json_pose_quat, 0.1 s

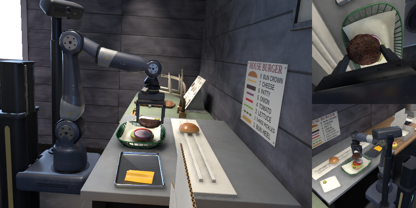R 400 17 103, 0 0 -100, -100 -2 0, 95. Base. Camera 444 -1068 391, -2 98 -19, 100 3 6
{"arm": {"position": [0.400, 0.017, 0.103], "rotation": [0.000, 0.716, -0.698, 0.001], "gripper": 0.095}, "base": [0.000, 0.000, 0.000]}

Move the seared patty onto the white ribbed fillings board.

{"arm": {"position": [0.411, 0.018, 0.104], "gripper": 0.094}}
